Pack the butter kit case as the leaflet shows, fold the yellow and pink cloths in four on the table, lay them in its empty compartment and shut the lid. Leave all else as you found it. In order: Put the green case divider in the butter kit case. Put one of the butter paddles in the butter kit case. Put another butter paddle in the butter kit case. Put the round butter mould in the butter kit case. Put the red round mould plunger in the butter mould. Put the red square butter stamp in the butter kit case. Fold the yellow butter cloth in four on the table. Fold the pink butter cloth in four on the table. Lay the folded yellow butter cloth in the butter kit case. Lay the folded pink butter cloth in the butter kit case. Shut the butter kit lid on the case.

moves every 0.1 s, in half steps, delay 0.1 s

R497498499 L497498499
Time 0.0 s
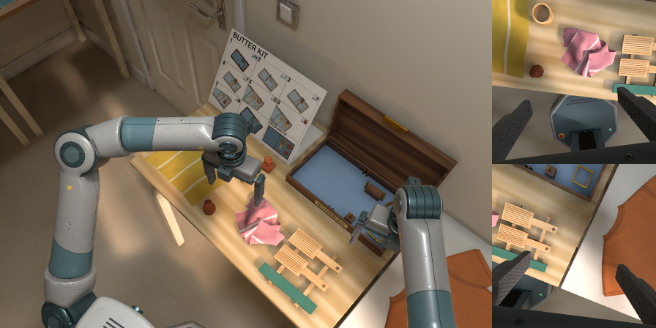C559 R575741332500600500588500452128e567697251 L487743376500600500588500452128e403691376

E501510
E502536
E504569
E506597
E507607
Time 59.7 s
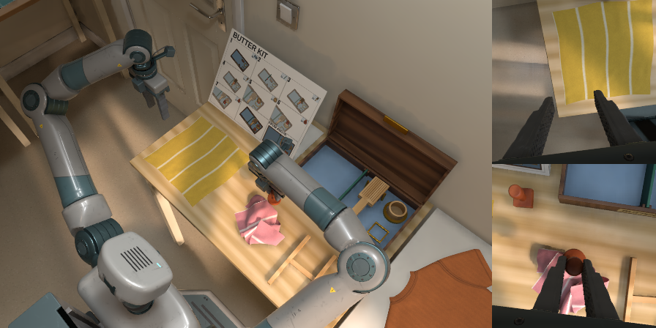C559 R522780393511599512571501430024e562719311 L425756455500600500572500430060e350725439

R667498491e547538445
R667498489e540536449
R668498490e534534458
R665498490e527532467
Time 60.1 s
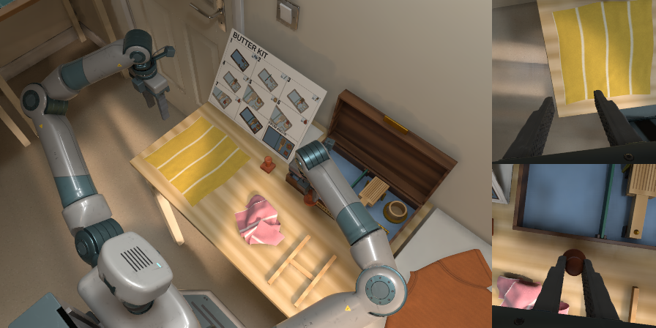C559 R550780392511599512571501430024e569725302 L425756455500600500572500430060e349725439

R667498491e521530476
R665498490
R668498490
R667498491
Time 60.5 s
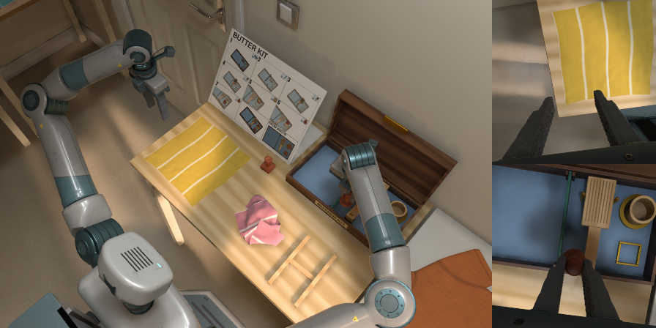C559 R578780391511599512571501430024e573730299 L425756455500600500572500430060e349725439

R665500490
R651512490
R632528493
R588542497
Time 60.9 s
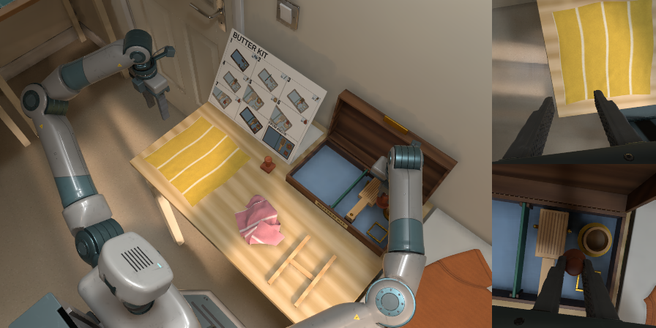C559 R605782389511599512571501430024e573735302 L425756455500600500572500430060e349725439

R547548499
R516534499
hold
R499504499
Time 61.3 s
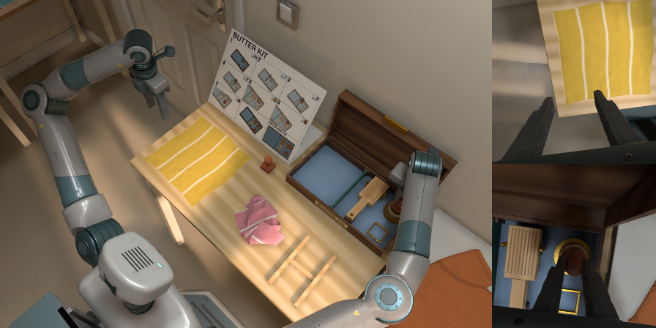C559 R614789389512599512571500430024e574738303 L425756455500600500572500430060e349725439

hold
hold
R499498499
hold
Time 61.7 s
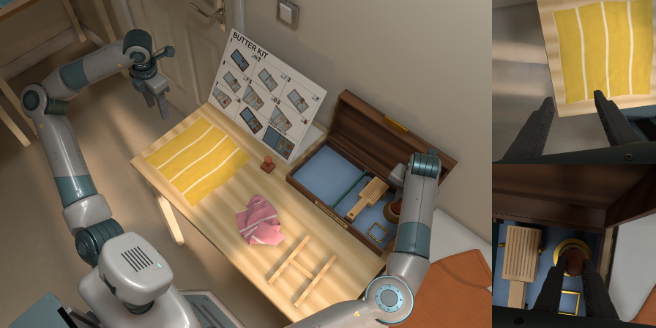C559 R614789389512598512571500430024e574739303 L425756455500600500572500430060e349725439

hold
R500500497
R500504497
R500508497
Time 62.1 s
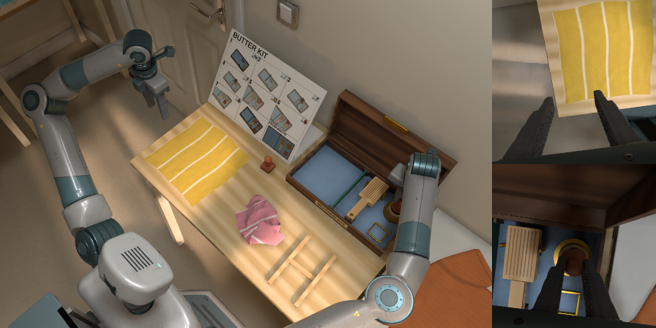C559 R614789389512598512571500430024e574739303 L425756455500600500572500430060e349725439

R499510496
R497512497
R497514497
R499514499
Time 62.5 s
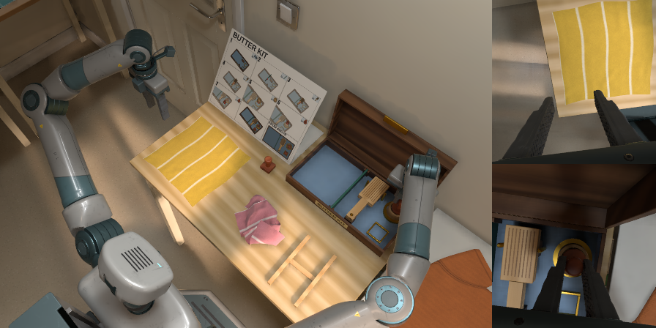C559 R614791389512598512571500430024e575740302 L425756455500600500572500430060e349725439

R500514497
R500512497
R500512497
R500512497
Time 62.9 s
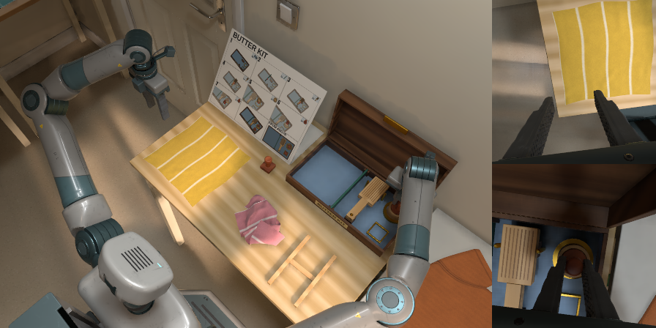C559 R614794389512598512571500430024e575741302 L425756455500600500572500430060e349725439

R500514497
R500514497
R499514499
R499512499
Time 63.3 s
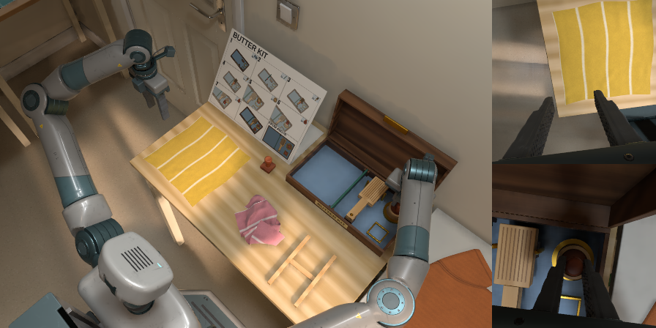C559 R614796389512599512571500430024e576742302 L425756455500600500572500430060e349725439

R499512499
R500508497
hold
hold
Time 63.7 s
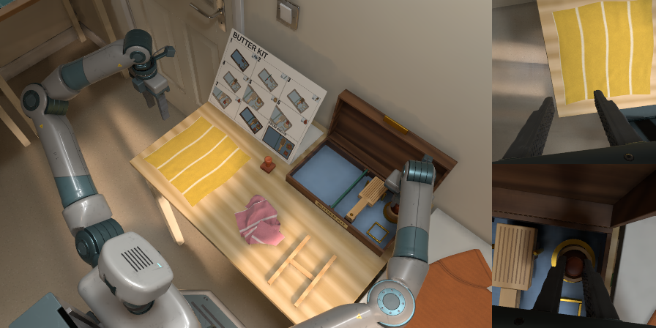C559 R614798389512598512571500430024e576743302 L425756455500600500572500430060e349725439

R499500496500500500518
hold
hold
hold
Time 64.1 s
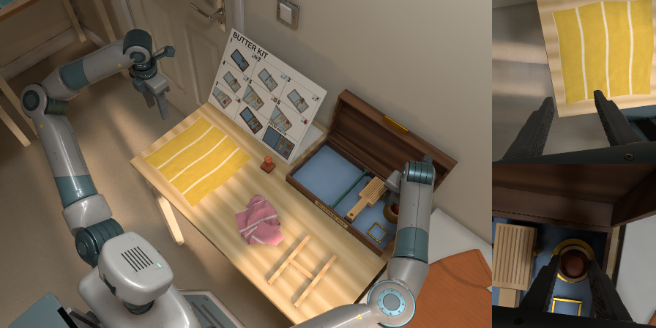C559 R614799389512599512571500430042e576743301 L425756455500600500572500430060e349725439

R499494499
R497478500
R492458503
R463444517e483466517
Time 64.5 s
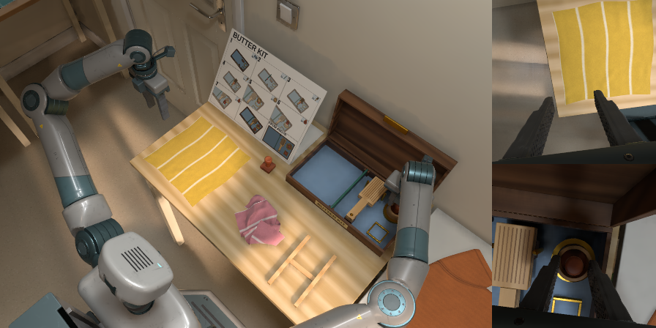C559 R613797389512599512571500430042e576742302 L425756455500600500572500430060e349725439

R429444531501498499500
R394460547
R373476554500496500500
R361490560
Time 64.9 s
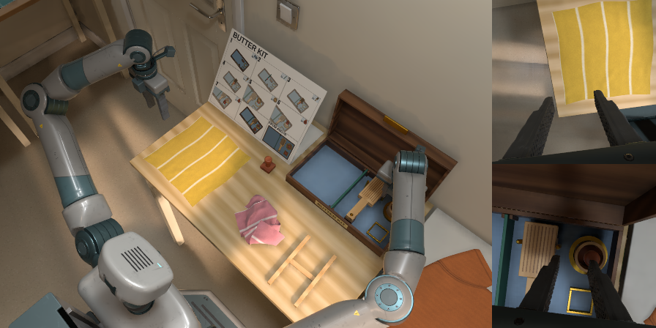C559 R602789395513598513572500430042e573736305 L425756455500600500572500430060e349725439

R359494560499496501500
R357494561
R357494561501496501500e463482562
R357494561501496501500e458480565
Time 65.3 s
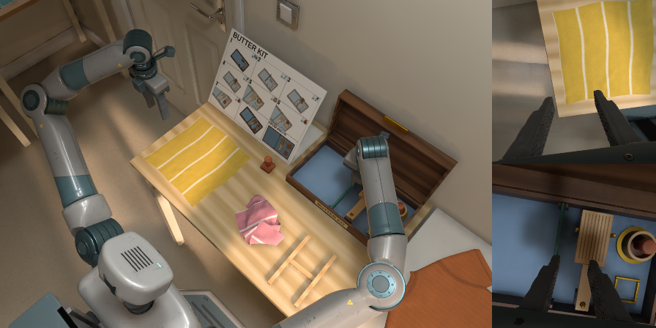C559 R578788405513598512573499431042e568733314 L425756455500600500572500430060e349725439

R359494560501496501500
R359492560
R359494562501496501500
R359494562
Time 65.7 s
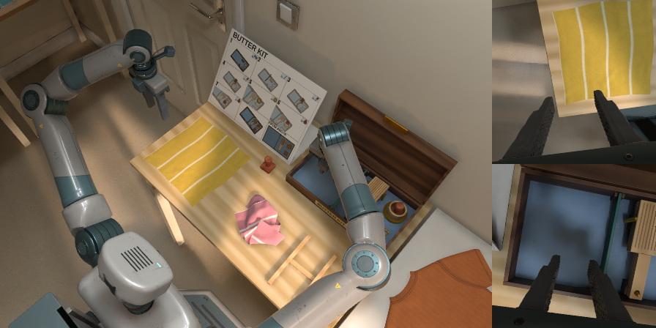C559 R554787416512598513574500433042e560730325 L425756455500600500572500430060e350725439

R357494561500496500500
R359494560
R360494558500496500500
R369502555501496501500e419496575
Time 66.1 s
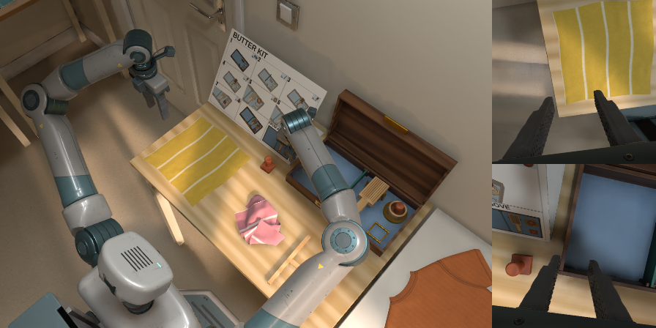C559 R531787426512598513575499434042e547728338 L425756455500600500572500430060e350725439

R384512548e428500564
R419526533
R453534518
R482528507
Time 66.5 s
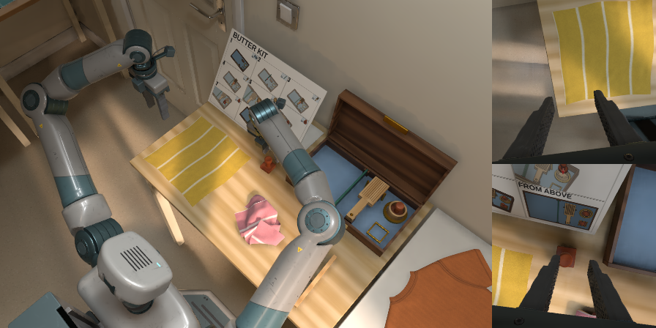C559 R512789434512598513576500435042e538729347 L424756455500600500572500430060e350725439

hold
hold
hold
hold
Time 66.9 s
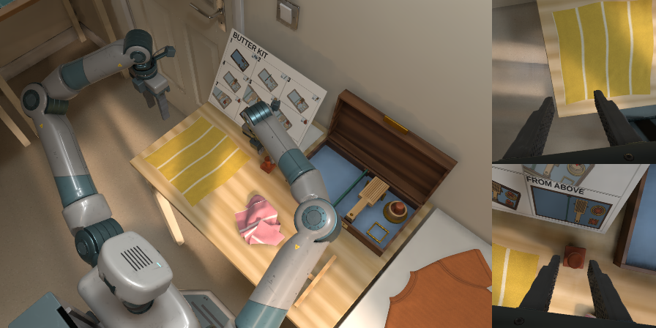C559 R511792435511598514576500435042e538730347 L425756455500600500572500430060e350725439

hold
R503516497
R504534496500502500500
R506548497
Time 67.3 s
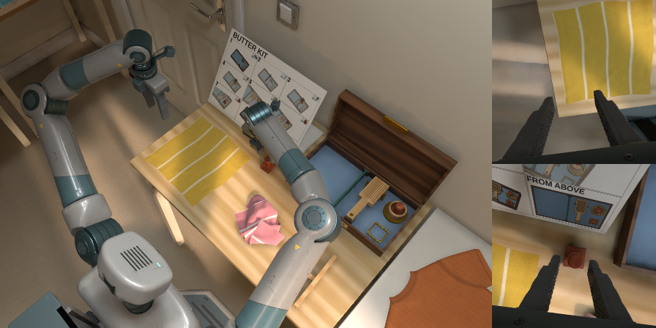C559 R511793435511598514576500435042e538731347 L425756455500600500572500430060e350725439

R506544500
R503530500
R501514499
hold
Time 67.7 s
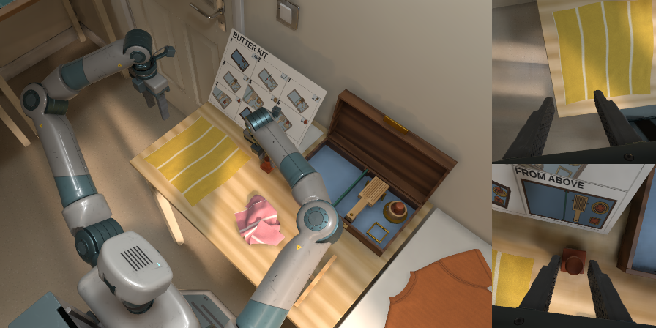C559 R512800435511598513576500435042e539734348 L425756455500600500572500430060e350725439

hold
R500496497500500500460
R500498497500500500460
R500498497500500500469
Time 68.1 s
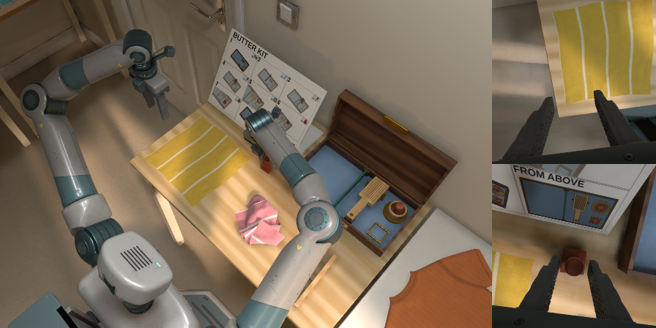C559 R512801435511598513576500435025e539734348 L425756455500600500572500430060e350725439

hold
hold
hold
R500494497
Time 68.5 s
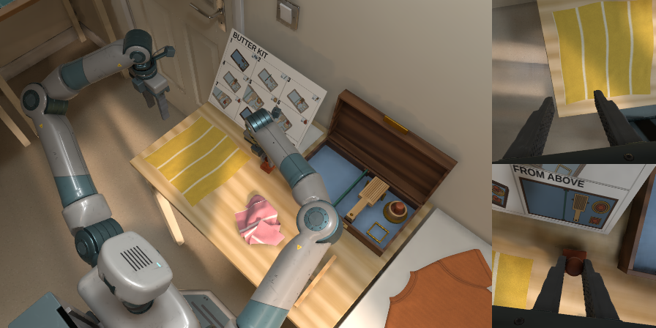C559 R512801435511598513576500435024e540734348 L425756455500600500572500430060e350725439

R500476497
R500452497
R501418496
R511394489
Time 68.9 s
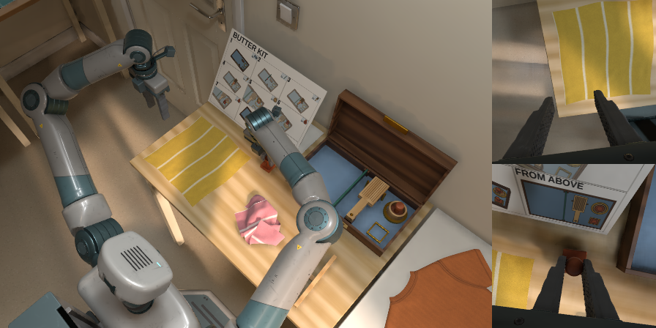C559 R512796435511598513576500435024e538731348 L425756455500600500572500430060e350725439

R541398467
R575418442500502500500
R605452421
R619476409e585490409
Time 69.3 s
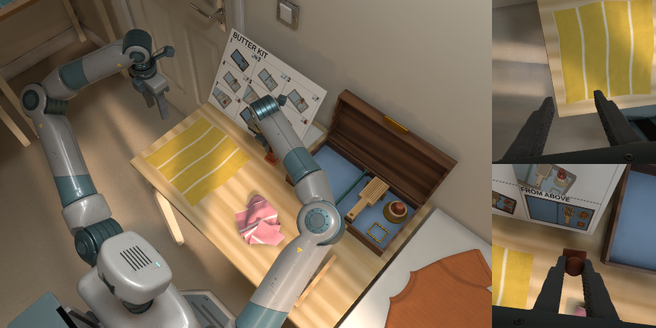C559 R519781429512598514576500434024e544724339 L424756455500600500572499430060e350725439

R623492405499502501500
R623496402499504501500
R622498404
R624498404499504499500
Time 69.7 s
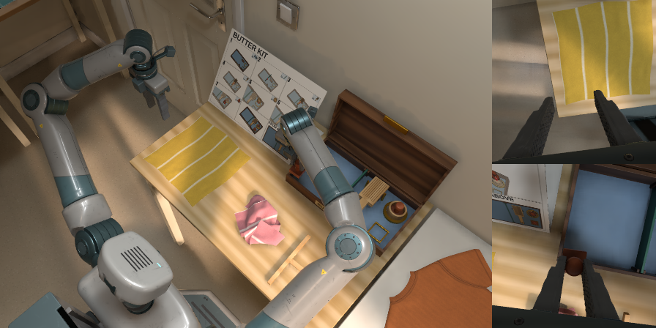C559 R540779414511598514575501433024e559725322 L425756455500600500572500430060e349725439

R624498404
R624498404499504499500e555514402
R624498404e549516402
R624498404500504500500e542514404
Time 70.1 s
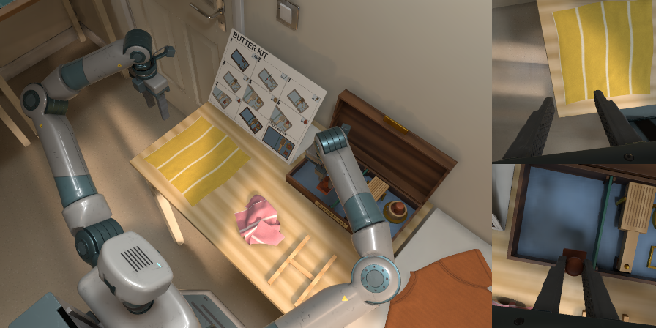C559 R561779399512598513573500432024e569727305 L425756455500600500572500430060e349725439

R624498404
R624500404500504500500
R624504404
R617516408
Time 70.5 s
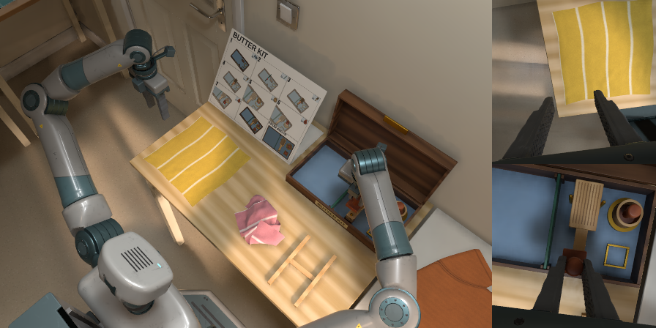C559 R582779384511598513572501431024e576731289 L425756455500600500572500430060e349725439

R589548431499502499500
R555578456e520542458
R524586479
R508570492
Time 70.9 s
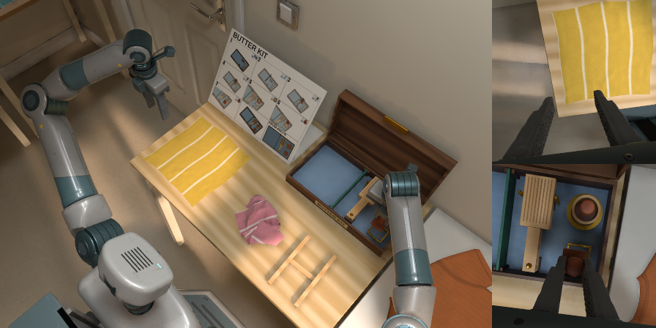C559 R597788373512599512572500430024e580737281 L425756454500600500572500430060e349725439

R500540497
hold
hold
hold
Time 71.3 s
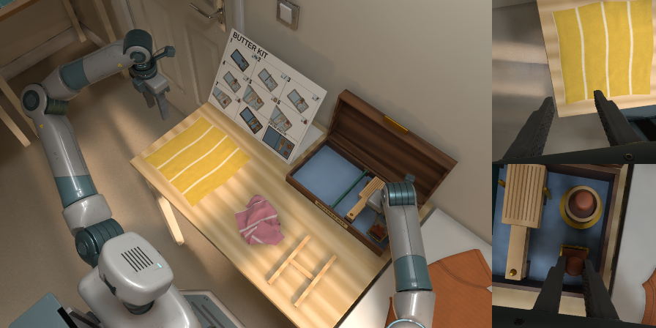C559 R597795373512599512572500430024e580740280 L425756455500600500572500430060e349725439

hold
R500502497
R500504497
R500508497501500499500
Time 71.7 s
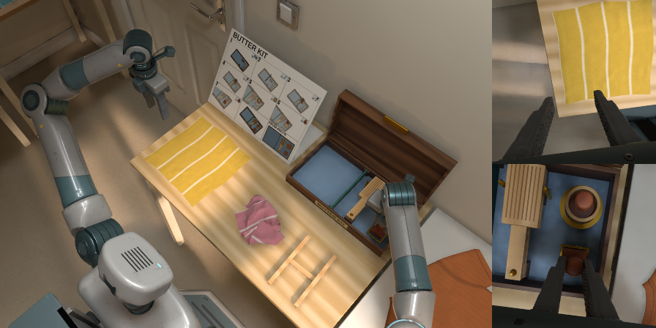C559 R597796373512599512572500430024e580740280 L425756455500600500572500430060e349725439

R499510499
R499512499
R499514499
R499512499
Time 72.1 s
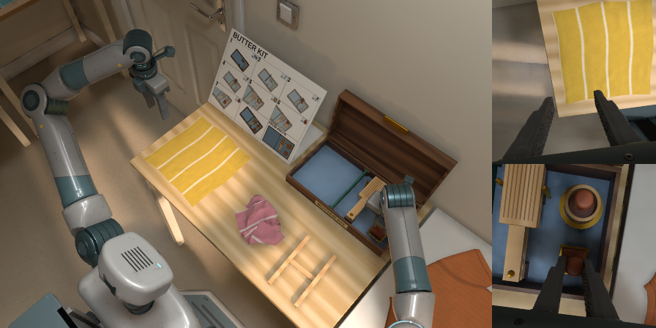C559 R597798373513598513572500430024e581741280 L425756455500600500572500430060e349725439

hold
R499502496
R500498497
hold
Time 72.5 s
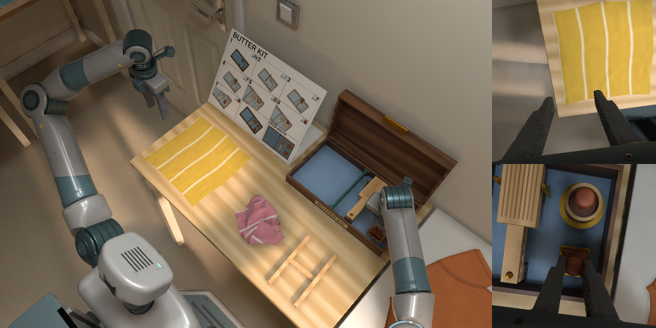C559 R597799373513598513572500430024e581742279 L425756455500600500572500430060e349725439

hold
hold
R499498499
hold
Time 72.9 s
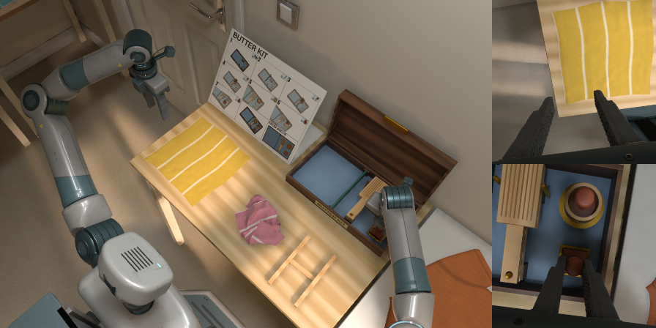C559 R597799373513598513572500430024e581742279 L425756455500600500572500430060e349725439

R499498499500500500512 L501500496500498500471
L511506492500488500500
R500492497 L523516486500476500500
R497474497 L538526479500462500500
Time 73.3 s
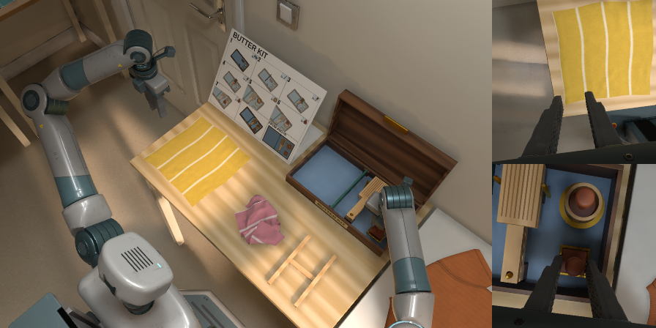C559 R597799373513598513572500430036e581741280 L426756454500600500574500433031e350725440

R489454500501506501500 L549536473497450500500
R458440509501522504500 L561544467497440500500e534482506
R422442516501542507500 L566550465497432500500e540478506
R387460526499560510500 L572552462499428499500e545476506
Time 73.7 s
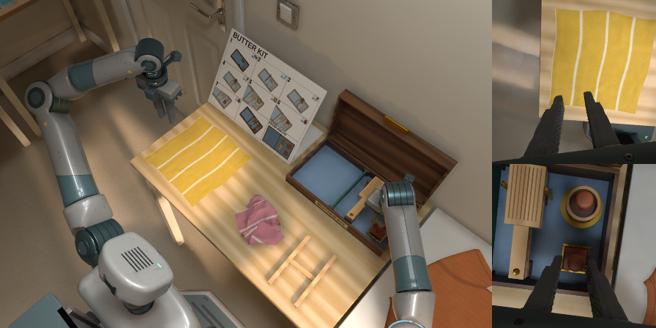C559 R594792373512599512567501426036e579737282 L434763450500600499590500457031e355722441

R363480530500570511500 L572552462497426497500e548478506
R350496534499576513500 L574554463497426497500e551478506
R347500534500578514500 L574554463496426499500e555478504
R344502534500580514500 L575554462496426499500e559478506
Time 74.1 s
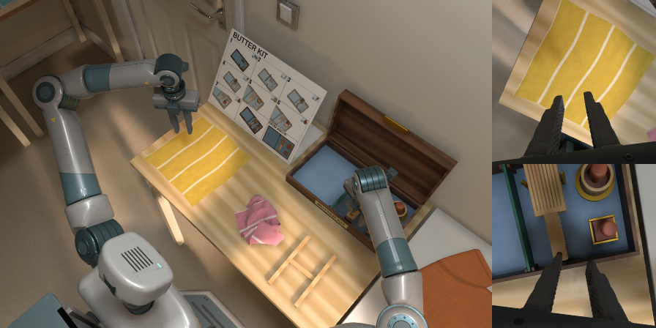C559 R571788378510599508533504406036e575731291 L446772444501600498600499498031e363718441

R347500534501580516500 L575554462497426497500e564478504
R344502534500580514500 L575552462499426499500e565478503
R346500536501580516500 L571552463499428499500e566478501
R344500537500580514500 L565546466499434499500e565480500
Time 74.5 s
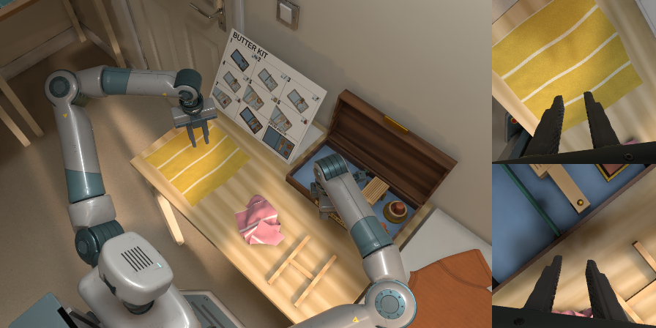C559 R546789384505600504487505401036e569725303 L459782438502600497592500540031e374714442

R349500536501580513500 L557540472497444497500e555484499
R357500533501574513500 L544530476497458497500
R373500528501566513500e452470557 L530520482499470499500
R402500521501552510500 L517510489
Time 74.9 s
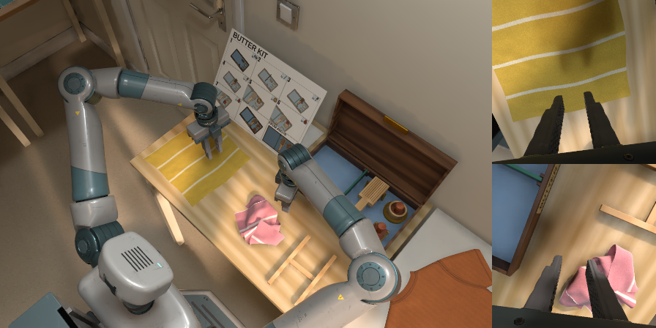C559 R521789390500600503445503417036e560718315 L468788434503600496575500566031e382711441

R432500514501536507500
R462498507501520504500
hold
hold
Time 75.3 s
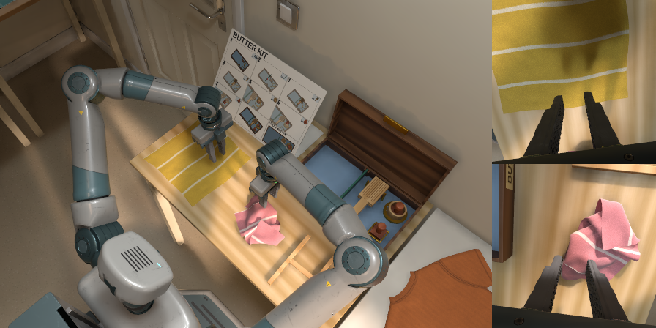C559 R509789393497600503429501430036e556716318 L470790434503600496572500570031e383711441

hold
hold
B499505500
B498516500
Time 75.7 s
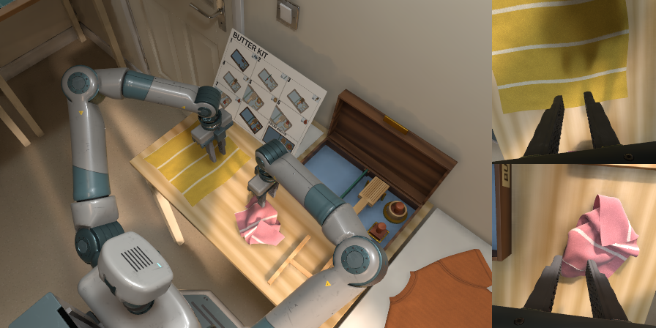C559 R509789393497600504428500430036e556716319 L470789434504600496572500570031e382711442

B497531499
B496545499
B494556499
B493562499
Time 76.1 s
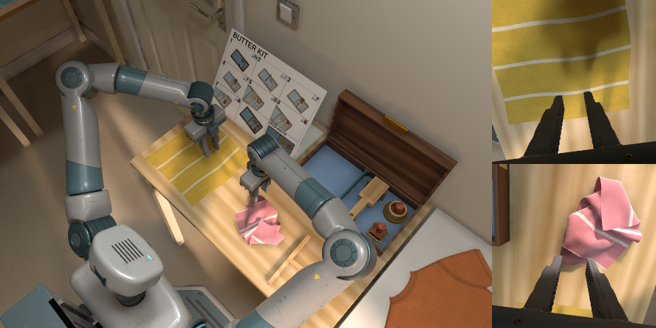C559 R499789401496600504428500430036e543716329 L459789442503600497572500570031e370711452

B493563499
B494561499
B494555499
B495545499
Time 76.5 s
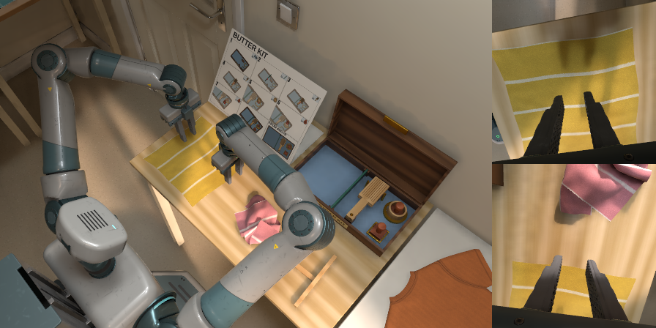C559 R479789417497600504428500430036e523716344 L439789458504600496572500569031e351711468

B497531500
B499516500
hold
hold
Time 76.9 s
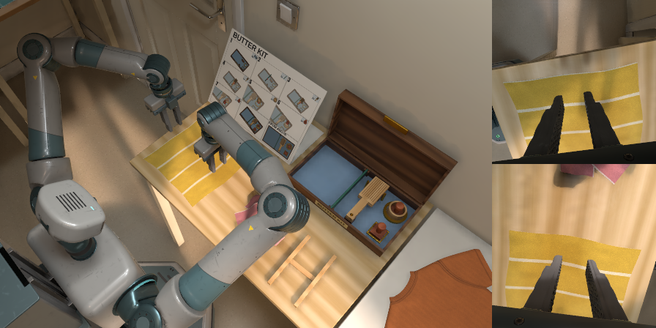C559 R470789424497600503428500430036e517716349 L431790465504600496572500569031e345711473

hold
hold
hold
hold
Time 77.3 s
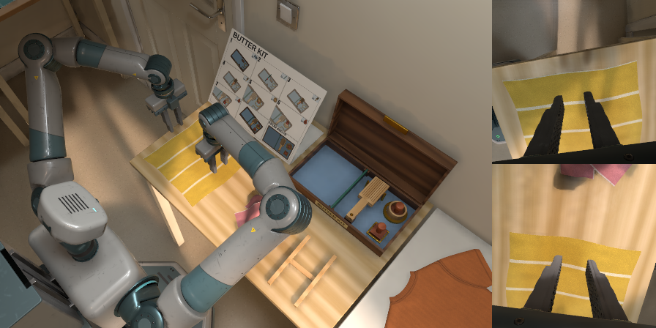C559 R470789424497600504428500430036e517716349 L431789465504600496572500569031e344711473

hold
R500516494500500500495 L500516494e504520513
R497538494 L496536493e504538524
R496566493500498500500 L493566490500498500500
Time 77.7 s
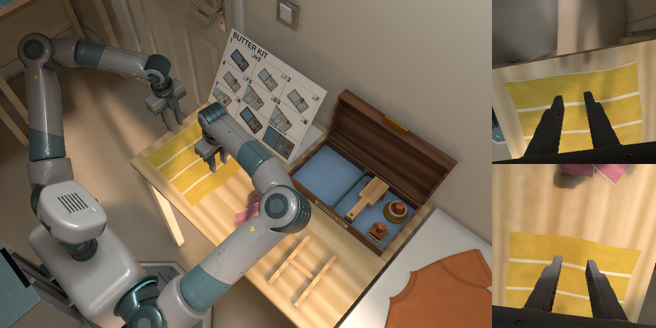C559 R470790424497600504428500431031e517717349 L431791464504600496572500569031e344713474

R496584493501498501500 L493582490
R497586489 L493584487500498500500
R497576489 L494574489
R497556492 L496554493
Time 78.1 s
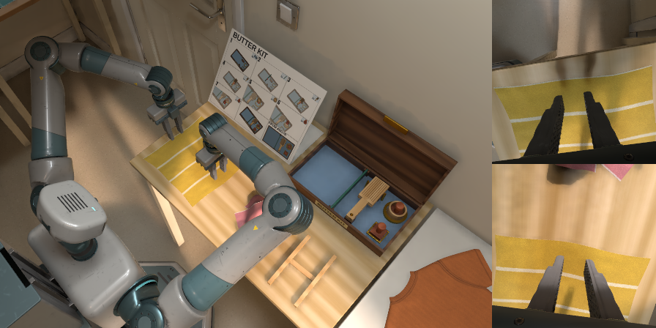C559 R470804423496600504429500430031e520723351 L430804463503600496571500570031e345720478

R497538494 L496538496
R499520499 L500520497
L500508497
hold
